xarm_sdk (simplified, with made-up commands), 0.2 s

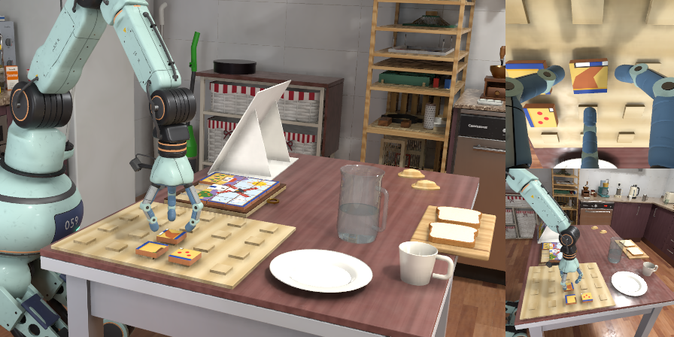R 398 -223 54, -1 1 -100, 63 77 0, 65, tips 0 -40 146, 35 20 146, -35 21 146. Base. Camera 853 -1445 527, -22 94 -26, 97 23 4
arm.set_servo_cartesian([397.8, -223.1, 53.6, 179.9, -0.5, 140.7])
arm.set_gripper_position(388)
arm.move_thumb(0.0, -40.3, 146.0)
arm.move_index(35.2, 20.0, 146.2)
arm.move_middle(-35.0, 20.6, 146.4)
base.move(0.0, 0.0, 0.0)

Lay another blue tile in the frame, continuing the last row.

arm.set_servo_cartesian([397.8, -223.1, 46.1, 179.9, -0.5, 143.0])
arm.set_gripper_position(393)
arm.move_thumb(0.0, -40.2, 146.0)
arm.move_index(34.9, 20.1, 146.2)
arm.move_middle(-35.1, 20.7, 146.4)
